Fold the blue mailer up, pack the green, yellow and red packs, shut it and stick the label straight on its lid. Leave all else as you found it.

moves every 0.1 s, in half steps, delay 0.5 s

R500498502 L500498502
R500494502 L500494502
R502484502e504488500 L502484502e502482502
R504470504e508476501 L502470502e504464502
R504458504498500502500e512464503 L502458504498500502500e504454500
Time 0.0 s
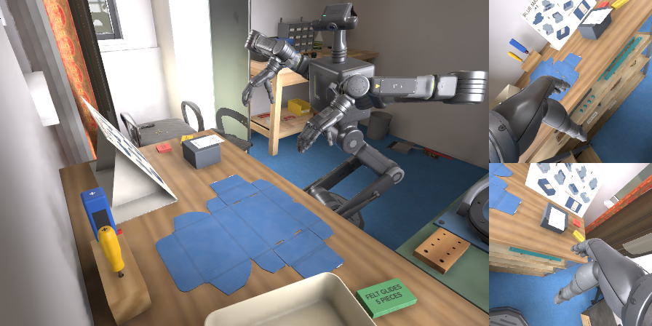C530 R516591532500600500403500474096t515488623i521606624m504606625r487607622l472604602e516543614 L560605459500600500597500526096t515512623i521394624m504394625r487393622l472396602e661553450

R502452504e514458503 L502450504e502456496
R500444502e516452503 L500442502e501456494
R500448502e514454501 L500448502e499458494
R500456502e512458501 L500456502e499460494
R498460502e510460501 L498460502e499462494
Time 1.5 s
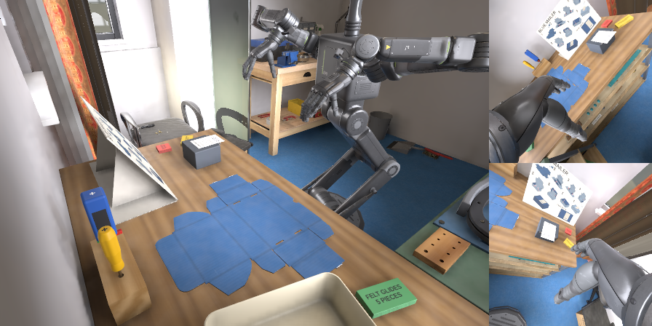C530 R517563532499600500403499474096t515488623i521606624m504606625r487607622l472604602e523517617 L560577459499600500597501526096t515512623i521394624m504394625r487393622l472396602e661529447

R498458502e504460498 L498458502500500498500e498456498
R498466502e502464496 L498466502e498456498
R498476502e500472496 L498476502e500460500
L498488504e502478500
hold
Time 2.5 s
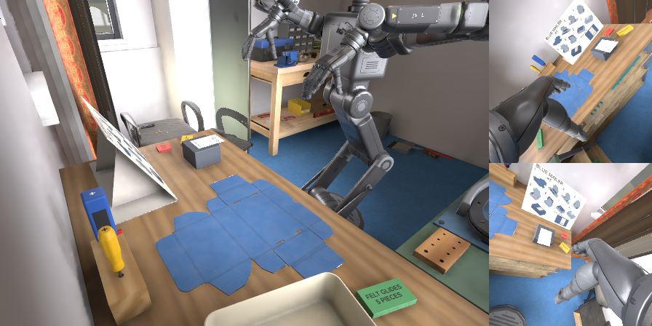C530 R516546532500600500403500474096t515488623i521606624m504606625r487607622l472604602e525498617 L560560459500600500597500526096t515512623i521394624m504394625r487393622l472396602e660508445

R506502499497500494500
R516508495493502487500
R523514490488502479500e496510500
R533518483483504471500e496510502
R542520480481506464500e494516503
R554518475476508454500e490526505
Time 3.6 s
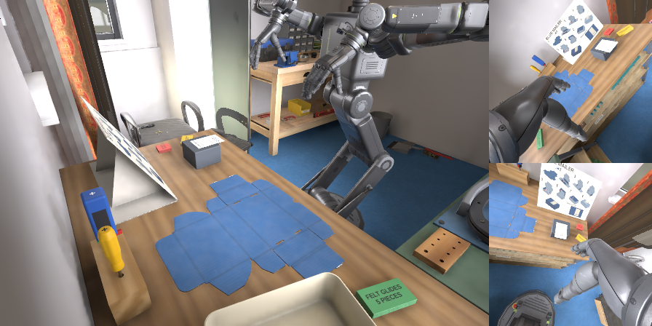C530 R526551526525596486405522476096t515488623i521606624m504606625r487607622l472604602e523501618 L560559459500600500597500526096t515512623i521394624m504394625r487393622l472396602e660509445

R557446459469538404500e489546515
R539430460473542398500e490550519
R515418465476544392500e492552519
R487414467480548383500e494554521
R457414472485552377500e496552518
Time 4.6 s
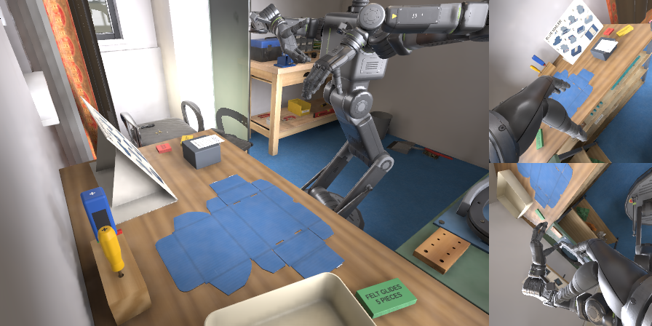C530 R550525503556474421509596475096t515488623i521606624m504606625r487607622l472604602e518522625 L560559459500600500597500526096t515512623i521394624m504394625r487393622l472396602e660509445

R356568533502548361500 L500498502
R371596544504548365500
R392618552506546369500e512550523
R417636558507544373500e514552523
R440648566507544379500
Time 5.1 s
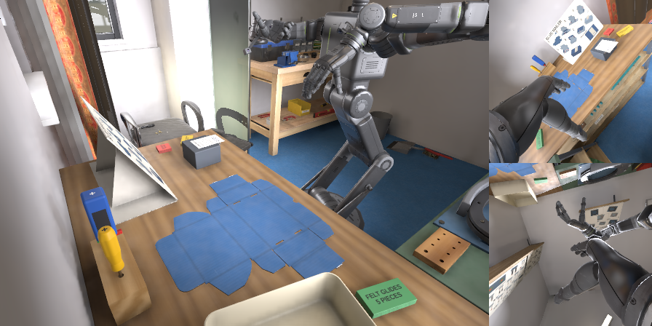C530 R516516502464457417579533448096t515488623i521606624m504606625r487607622l472604602e519536631 L560559459500600500597500526096t515512623i521394624m504394625r487393622l472396602e660508445

R457640582509544393500e519546534
R463632608512542409500e527550550
R470612631516536430500e536552565
R479598646517530442500e545548574
R492582641516522450500e547538572
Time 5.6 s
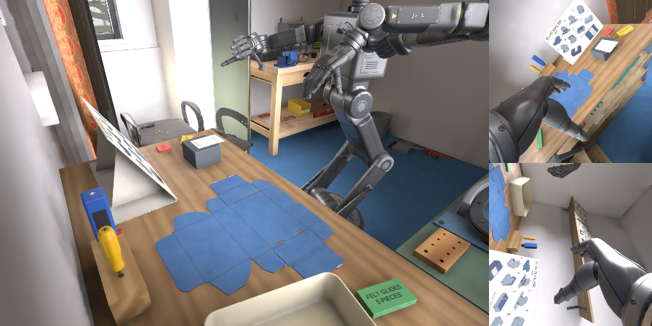C530 R486549515426538444538455419096t515488623i521606624m504606625r487607622l472604602e521549638 L560559459500600500597500526096t515512623i521394624m504394625r487393622l472396602e660508445

R508570630516516456500e546530568
R518560615515512463500e541522559
R523548598513508467500e539516551
R523534582510504473500e532508541
R524524568508502477500e527504536
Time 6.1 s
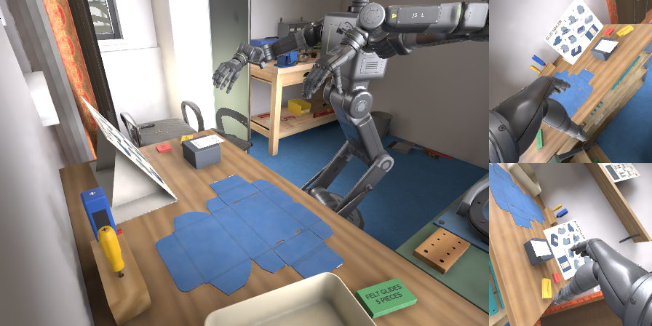C530 R479580544455584470479458412096t515488623i521606624m504606625r487607622l472604602e530562653 L560559459500600500597500526096t515512623i521394624m504394625r487393622l472396602e660509445

R521518552507500483500e520502526
R515512539505500488500e516502519
R510506523503500492500
R503502510
hold
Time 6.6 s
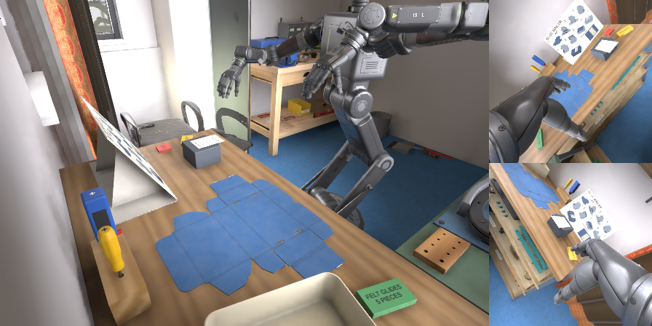C530 R485596575486598485459480411096t515488623i521606624m504606625r487607622l472604602e541568668 L560559459500600500597500526096t515512623i521394624m504394625r487393622l472396602e660508445

hold
hold
L477516532500512502500
L453536562500524502500
L442546575500530502500
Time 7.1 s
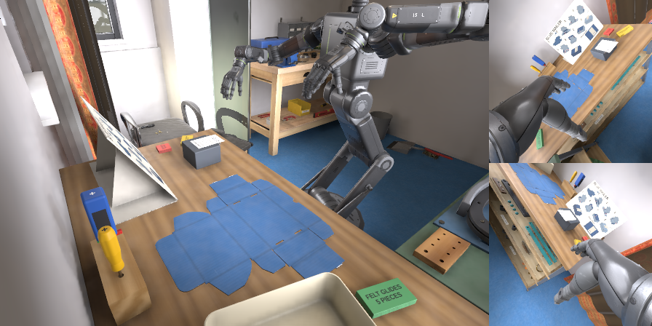C530 R489599582494599488457486411096t515488623i521606624m504606625r487607622l472604602e544568672 L560559459500600500597500526096t515512623i521394624m504394625r487393622l472396602e660509445

R498500500 L442544571500530504500
L442544573500530504500
L444544573500528504500e406622500
L444542575500528504500
L444542575500530504500
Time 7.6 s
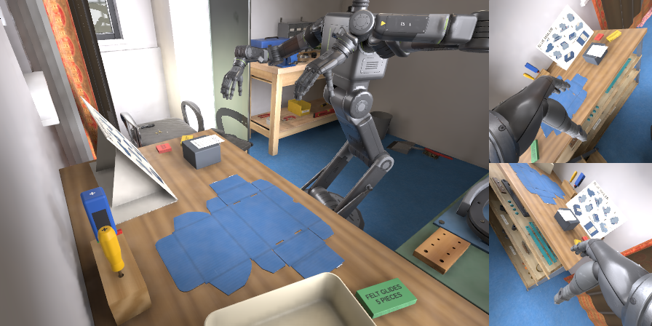C530 R489599582494599488457486411096t515488623i521606624m504606625r487607622l472604602e544568672 L554564467499600500599501515096t515512623i521394624m504394625r487393622l472396602e653516441

L444544575500530504500
L446544573500530504500
L446542573500530504500
L446544573500530504500
L446544573500530504500
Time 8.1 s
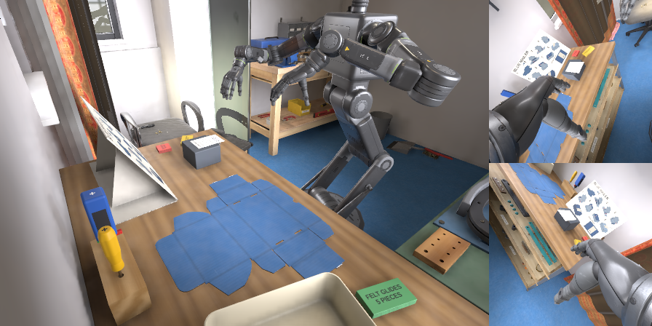C530 R489599582494599488457486411096t515488623i521606624m504606625r487607622l472604602e544568672 L540575484497600501599504490096t515512623i521394624m504394625r487393622l472396602e629548438

L446544573502530504500
L446544573502528504500
L450540569500526504500
L470524543500518504500
L489506515
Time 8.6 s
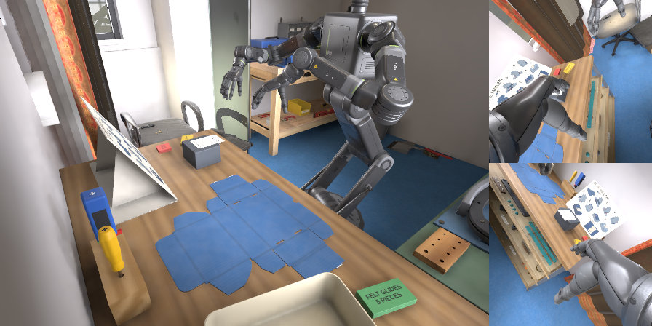C530 R489599582494599488457486411096t515488623i521606624m504606625r487607622l472604602e544568672 L524589505494600503592506461096t515512623i521394624m504394625r487393622l472396602e609565447

L502498500
hold
hold
hold
L502496500
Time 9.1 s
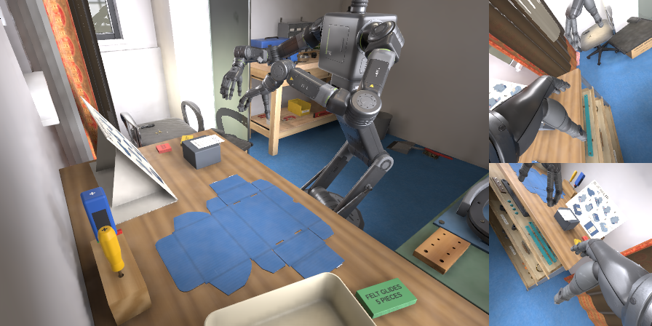C530 R488599582494599488457486411096t515488623i521606624m504606625r487607622l472604602e544568672 L512598521493600505581508442096t515512623i521394624m504394625r487393622l472396602e594574459

hold
hold
hold
B501502501
B505508505
L502498498 B510518511
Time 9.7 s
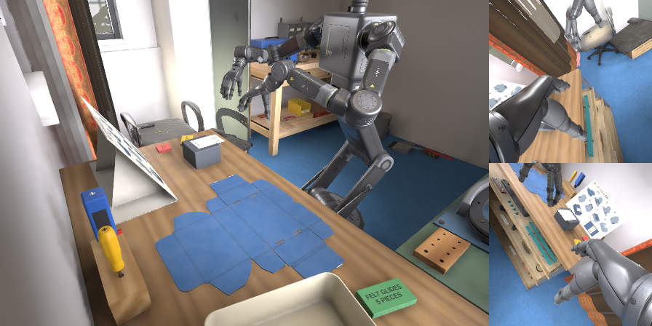C530 R488599582494599488457486411096t515488623i521606624m504606625r487607622l472604602e544568672 L512598521493600505581509442096t515512623i521394624m504394625r487393622l472396602e594574459

B515527517
B520536523
B523543527
B526550531
B528553533
B530557536
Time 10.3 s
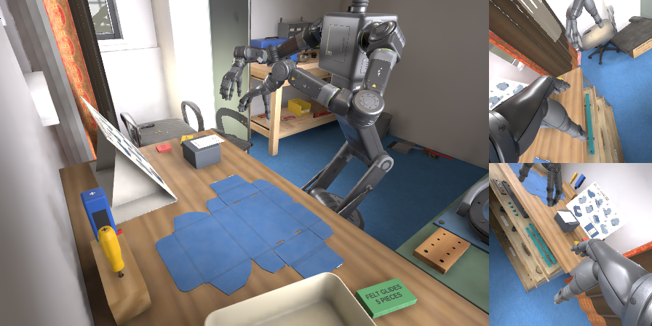C530 R488599577494599487459486410096t515488623i521606624m504606625r487607622l472604602e542568667 L512597517492600505582509443096t515512623i521394624m504394625r487393622l472396602e595574454

B532559537
B532559537
B531558536
B529555534
B527552532
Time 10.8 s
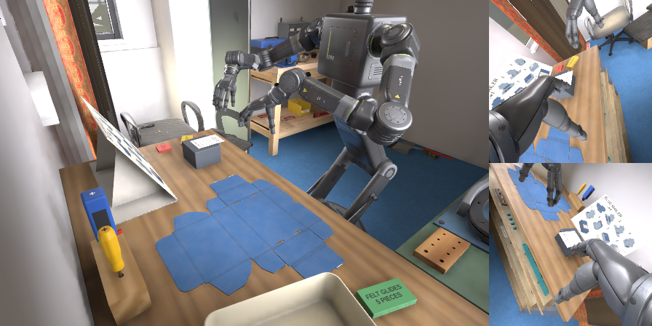C530 R482599541495599487467486407096t515488623i521606624m504606625r487607622l472604602e527568632 L512598482492600504587509451096t515512623i521394624m504394625r487393622l472396602e602574426

B524546529
B521538525
B517530520
B512522514
B507513507
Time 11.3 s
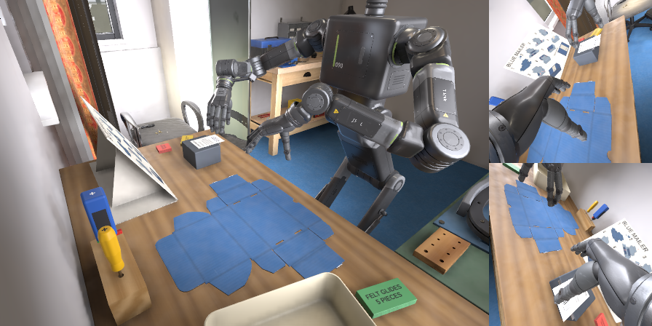C530 R481599482498599487481486403096t515488623i521606624m504606625r487607622l472604602e513568585 L520598429492600504593509465096t515512623i521394624m504394625r487393622l472396602e615574390

hold
hold
hold
hold
hold
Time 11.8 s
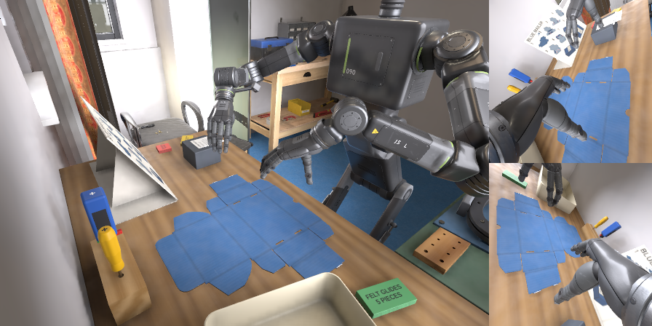C530 R485599449499599487490487401096t515488623i521606624m504606625r487607622l472604602e507568554 L528598400491600503596509473096t515512623i521394624m504394625r487393622l472396602e626574369

hold
hold
hold
hold
hold
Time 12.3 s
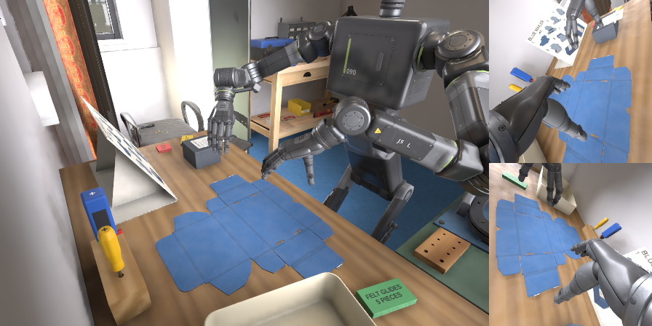C530 R485599449499599486490486401096t515488623i521606624m504606625r487607622l472604602e507568553 L528598399491600502596509473096t515512623i521394624m504394625r487393622l472396602e627574368

hold
Ri499500500m500496500
Ri498500500m500476497r500484501l500495503
Ri496500500m501450480r500456492l502471507
Ri495500500m502447457r502439465l507442491
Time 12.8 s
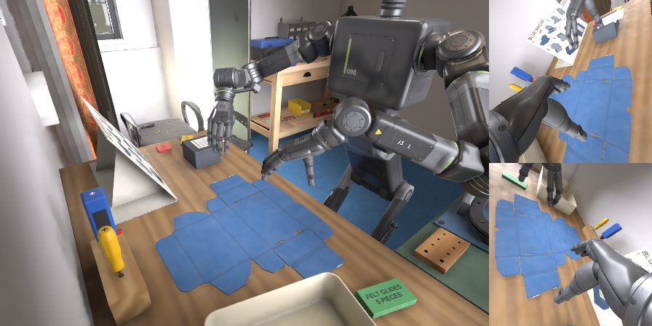C530 R485599448499599486490486401096t515488623i521606624m504606625r487607622l472604602e507568552 L528598399491600502596509473096t515512623i521394624m504394625r487393622l472396602e627574368

Rm502468458r503455448l507443462
Rm501489476r502481461l503470453
Rl501495470
Rm500499495l500501491
Rr500501495l500501497
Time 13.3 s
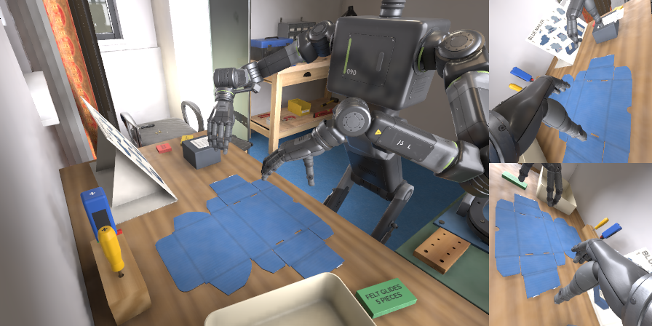C530 R485599448499599486490486401082t515488623i518605624m505564612r487572618l473583609e507568552 L528598399491600503596509473096t515512623i521394624m504394625r487393622l472396602e627574368

Li499500500m500504500
Rr500500498 Li498500500m500524497r500516501l500505502
Rr500500499 Li496500500m501550480r500543492l502529507
Li495500500m502553457r502561465l506557491
Lm502532458r503545448l507557463
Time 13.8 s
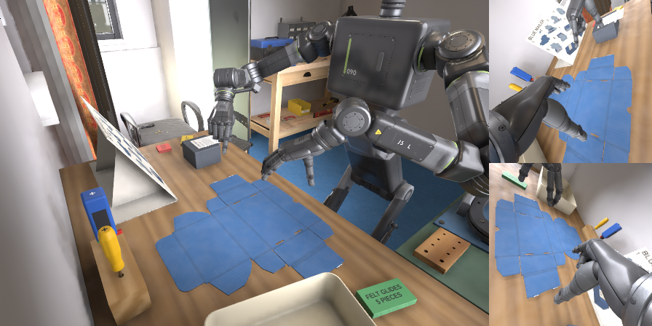C530 R485599448499599486490486401071t515488623i515604624m506544576r490539571l478538562e507568552 L528598399491600503596509473096t515512623i521394624m504394625r487393622l472396602e627574368

Lm501511476l504530455
Lm500502493l500506469
Lm500501495l500500491
R502498500t500502501i500498501 Lr500500496l501499496
R494514478500492500500t500507501i500493501
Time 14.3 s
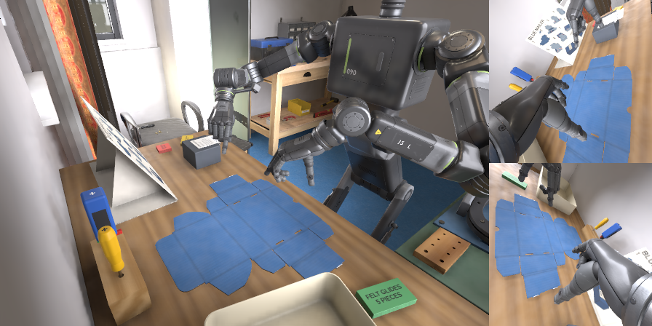C530 R485599448499599486490486401071t515488623i515604624m506543575r490540566l478539560e507568552 L528598399491600503596509473074t515512623i516395624m505452592r489452598l476445602e627574368

R482536453498484500500t500512501i500488501 Lr500500498l501500498
R476548438498480500500t500514501i500488497 Lr500500499l500500499
R476550438498478500500i500489491
R474548436496478500500i500489484
R474548438496478500500t500501497 L502500502
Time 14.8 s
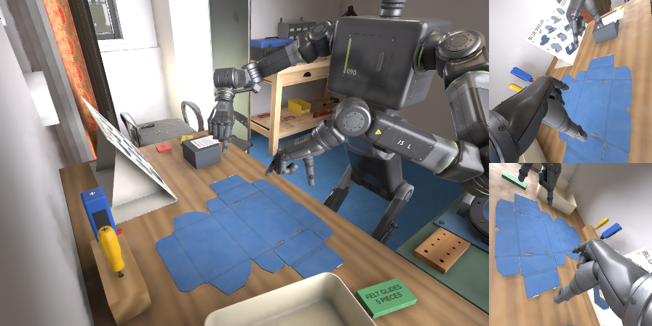C530 R485599448499599486491486401069t515489623i515602625m506543575r490540566l478539560e507568552 L528598399491600502596509473071t515512623i515396624m506457575r490460568l479461561e627574368

R474548438496478502500t500505492i500497492 L490522499498510496500
R477548440498480502500t500510484i500498497 L475554492497524492500
R482532459498486502500t501511488i500498499 L467574489497530490500
R493512485t501512500i502490497m500500498r500500498l501500498 L467584491495530490500
Rt499497503i500500499m500500499r500500499l501500500 L476586496495522494500
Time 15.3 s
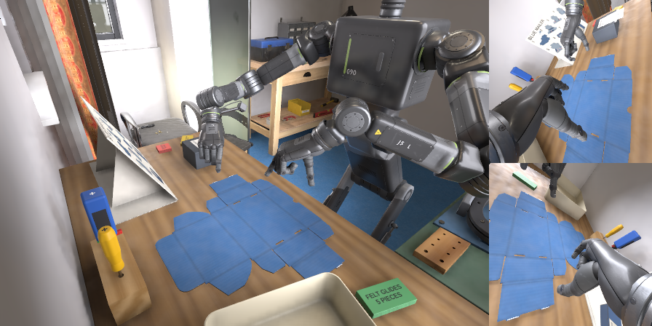C530 R478612431502599484510484402043t515504625i515580613m506543575r490540566l478539560e506573534 L528598399491600502596509473071t515512623i515396624m506457575r490460566l479461559e627574368

Rt500498495i500503500r500500501 L488590499498512498500
Rt500497493m500500501r500500501 L498584500
Rt500500495 L502572500
Rt500500498 L502554500
L502538500
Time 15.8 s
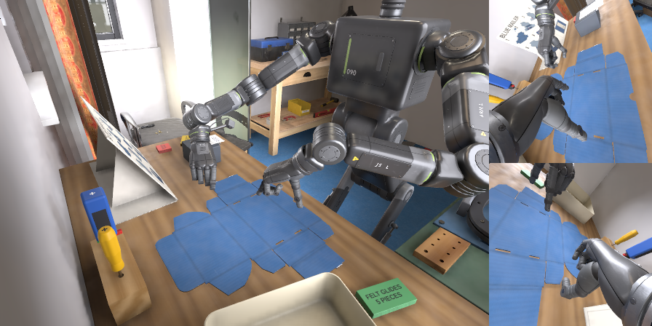C530 R474621420504599483522483404027t516518612i516575607m506544574r490540566l478539560e507573515 L522613396499600501589502455071t515512623i515396624m506457575r490460566l479461559e619575371

L500520502
Li500497499
Lt500497501
R500500498 L504516500500502498500i500496499
Lt500496501
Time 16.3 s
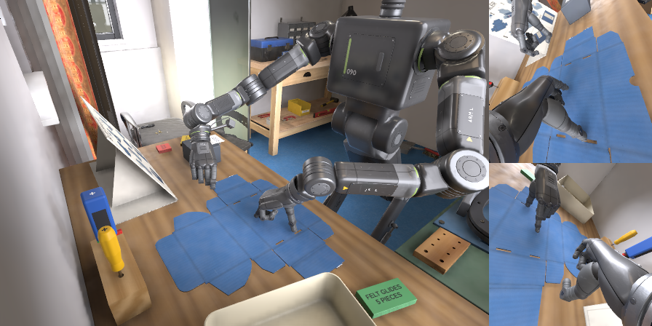C530 R474621421504599483522483404030t516516608i516578607m506543574r490540566l479539560e507573515 L520634396499600501587501450072t515513623i515396624m506457575r490460566l479461559e617582377

L504516502500500498500i500496498
hold
Lt499495502i500495498
Li500494498
L504518500t499494502
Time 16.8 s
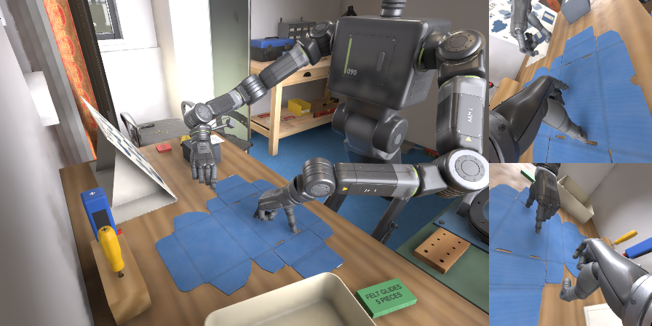C530 R474621421504598483522483404030t516516607i516578607m506544574r490540566l479539560e507573515 L520634396499600500586501450073t516514622i515396624m506457575r490460566l479461559e617582377

L504522500t499494502
L504524502t499494502i501495498
Li500495498
Lt498493502
Li500494498
hold
